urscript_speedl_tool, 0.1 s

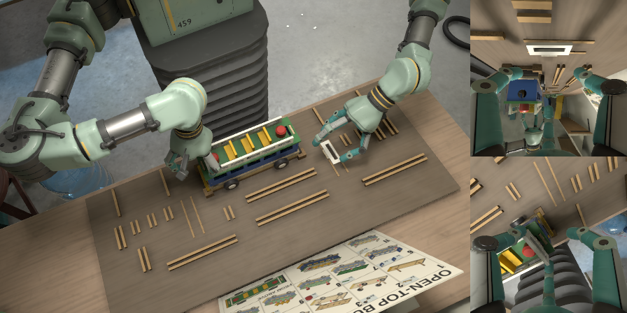R -165 769 370, -8 100 -3, -79 -5 61, 76, tips 0 -48 147, 36 20 147, -41 25 147. L 167 826 437, -64 72 -28, 68 35 -65, 92, tips 0 53 147, 47 -27 147, -47 -27 147. Base. Camera 914, -8 89 44, 100 9 0

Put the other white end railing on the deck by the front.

speedl(in_tool([-0.006, 0.002, 0.019, 0.00, 0.00, 0.00]), a=5) # right
rq_move(149) # right
set_thumb([0.000, 0.010, -0.010]) # right
set_index([-0.021, -0.008, -0.009]) # right
set_middle([0.030, -0.020, -0.010]) # right
speedl(in_tool([0.000, 0.000, 0.000, 0.00, 0.00, 0.00]), a=5) # left
rq_move(91) # left
set_thumb([0.000, 0.000, 0.000]) # left
set_index([0.000, 0.000, 0.000]) # left
set_middle([0.000, 0.000, 0.000]) # left
set_base([0.000, 0.000, 0.00])
